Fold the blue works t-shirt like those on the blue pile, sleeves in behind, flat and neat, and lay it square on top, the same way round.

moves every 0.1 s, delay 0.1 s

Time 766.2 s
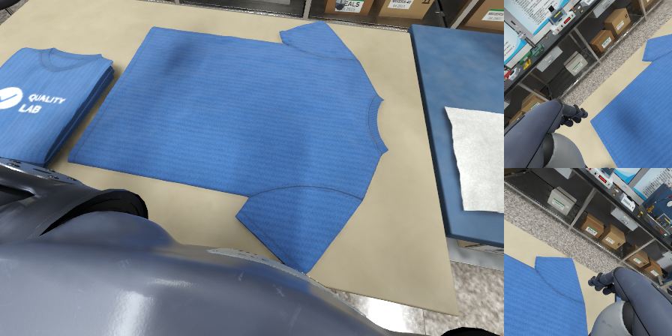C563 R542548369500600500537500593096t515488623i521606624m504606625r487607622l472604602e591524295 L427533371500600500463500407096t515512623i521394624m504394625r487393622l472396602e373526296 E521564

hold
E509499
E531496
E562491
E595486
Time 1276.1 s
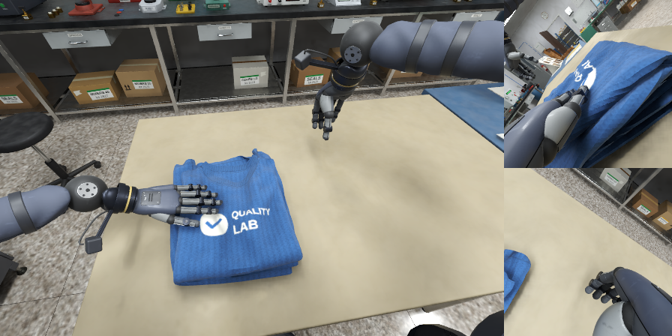C548 R547589371499594466502534594069t514505624i521589625m503589625r487589622l473591609e603522307 L456627326527595515405529490030t555396574i527356597m505346602r483355597l460377585e367561267 E493549

L492500498
L490500498
L489500498
L488500498
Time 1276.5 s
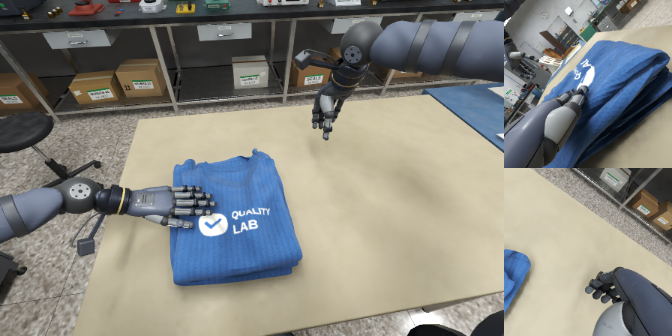C548 R547589371499594466502534594069t514505624i521589625m503589625r487589622l473591609e603522307 L452627326527595515405529490030t555396574i527356597m505346602r483355597l460377585e366561265 E493549

L488501498
L488501498
L489500498
L489500498
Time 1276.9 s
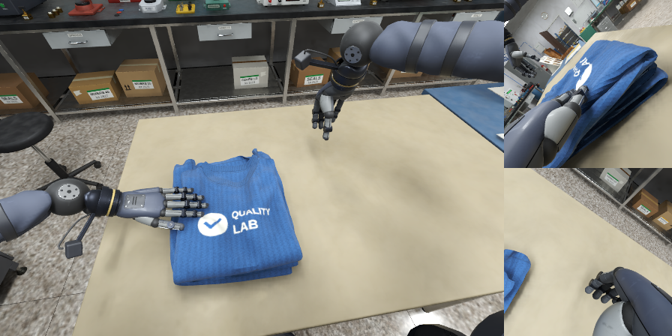C548 R547589371499594466502534594069t514505624i521589625m503589625r487589622l473591609e603522307 L447627325527595515405529490030t555396574i527356597m505346602r483355597l460377585e364561261 E493549

L489501498e498496495
L489501498
L489500498
L489500498
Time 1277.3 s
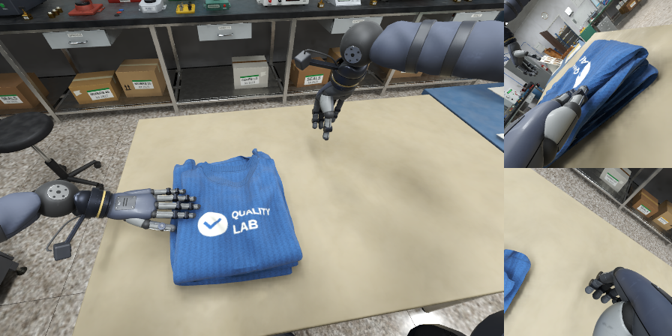C548 R547589371499594466502534594069t514505624i521589625m503589625r487589622l473591609e603522307 L442627324527595515405529490030t555396574i527356597m505346602r483355597l460377585e363560258 E493549

L488500498
L488500498
L488500498
L489500498
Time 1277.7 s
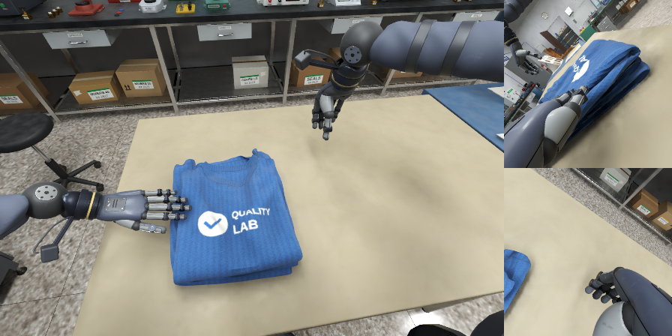C548 R547589371499594466502534594069t514505624i521589625m503589625r487589622l473591609e603522307 L437627323527595515405529490030t555396574i527356597m505346602r483355597l460377585e362559255 E493549

L489500498
L489499498
L489498499
L488498500
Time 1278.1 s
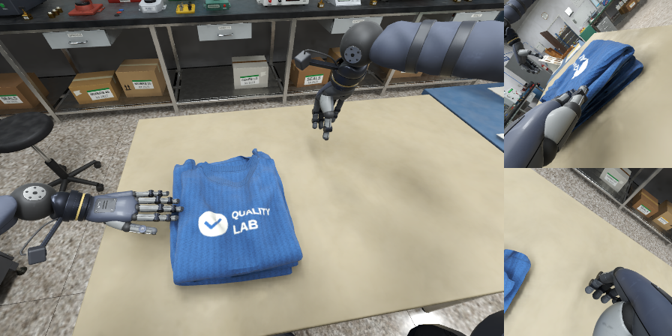C548 R547589371499594466502534594069t514505624i521589625m503589625r487589622l473591609e603522307 L432627323527595515405529490030t555396574i527356597m505346602r483355597l460377585e362559252 E493549

L488497500
L489496500
L490496500
L490496500
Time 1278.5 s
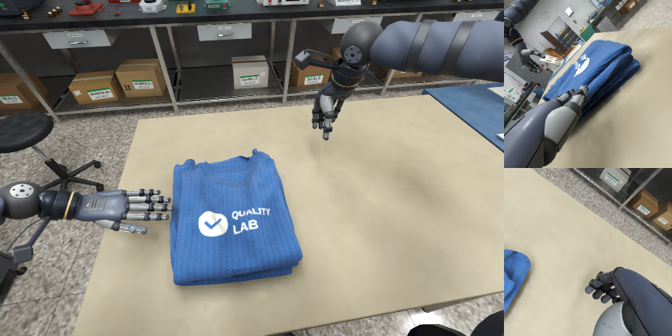C548 R547589371499594466502534594069t514505624i521589625m503589625r487589622l473591609e603522307 L427625323527595515405529490030t555396574i527356597m505346602r483355597l460377585e361558250 E493549

L490496500
L490496500
L490496500
L490496500
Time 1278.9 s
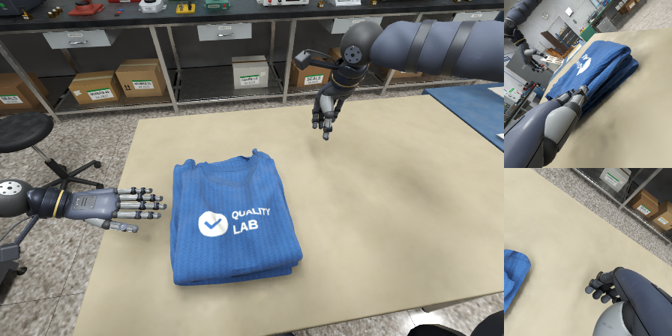C548 R547589371499594466502534594069t514505624i521589625m503589625r487589622l473591609e603522307 L422624323527595515405529490030t555396574i527356597m505346602r483355597l460377585e361557248 E493549

L491495500
L491495500
L491495500
L492495500
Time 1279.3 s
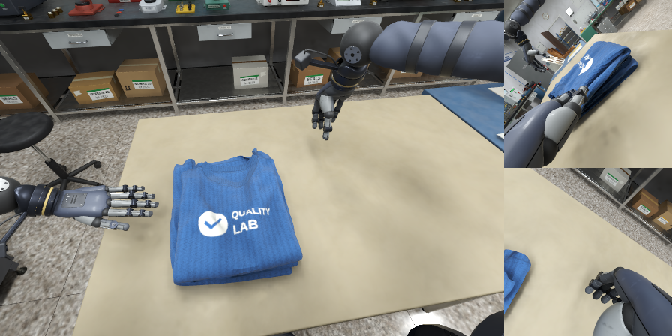C548 R547589371499594466502534594069t514505624i521589625m503589625r487589622l473591609e603522307 L418622323527595515405529490030t555396574i527356597m505346602r483355597l460377585e360556247 E493549

L492495500
L492495500
L493495500
L493495501
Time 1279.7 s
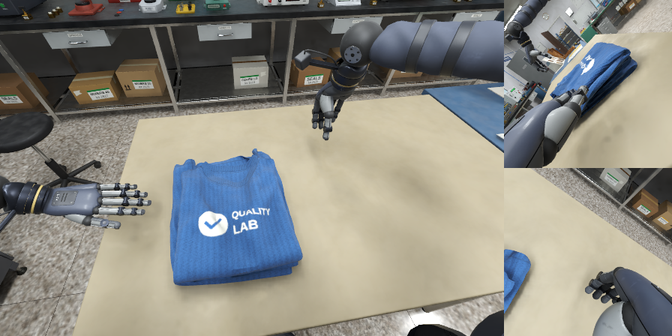C548 R547589371499594466502534594069t514505624i521589625m503589625r487589622l473591609e603522307 L414619323527595515405529490030t555396574i527356597m505346602r483355597l460377585e360555245 E493549

L494495500
L494496500
L496497500
L499499500
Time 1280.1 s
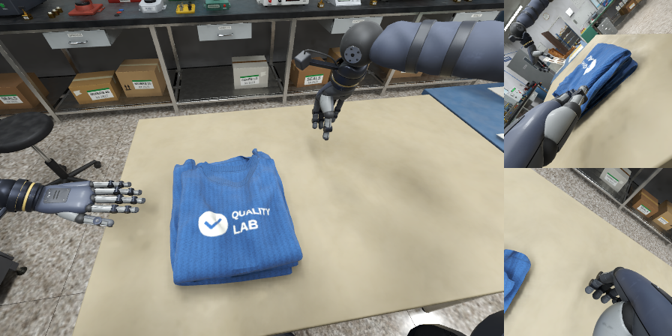C548 R547589371499594466502534594069t514505624i521589625m503589625r487589622l473591609e603522307 L412618323527595515405529490030t555396574i527356597m505346602r483355597l460377585e360555244 E493549

hold
hold
R502498499t501492500i500508500m501508500r500508500l500507497 L499497499
R504496498t501485499i500515499m501516500r501512500l500510496 L497494498
R505495498r501511499 L495491497
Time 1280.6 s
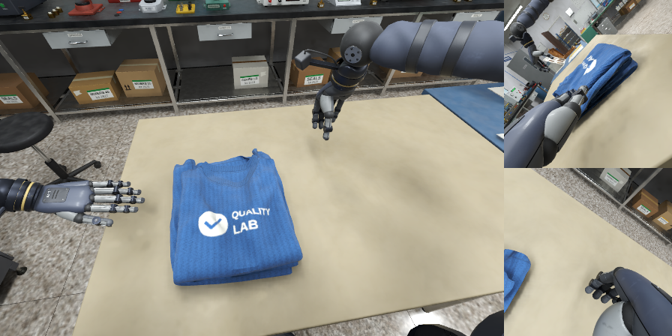C548 R547589371499594466502534594072t515504624i521591626m504590625r487591622l473591608e604522307 L411617323527595515405529490030t555396574i527356597m505346602r483355597l460377585e360555244 E493549

R506494498r500509499l499508496 L494489496
R507494497 L493488496
R508493497 L492487496
R508493497 L492486496
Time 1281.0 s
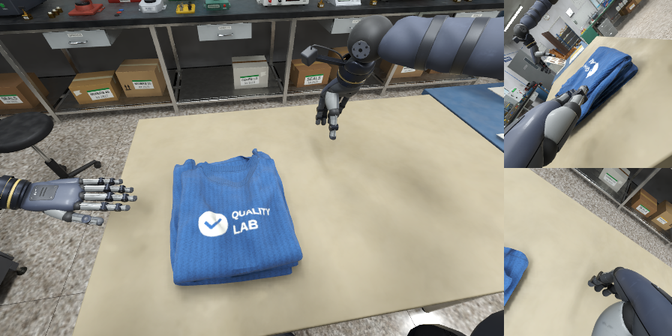C548 R550586370499594466502534594096t515490623i521604624m504604625r487604621l472602604e606521305 L409613322527595515405529490030t555396574i527356597m505346602r483355597l460377585e360553241 E493549

R508492496 L492485495
R509492496 L491485495
R509492497 L491485495
R509492497 L491485495
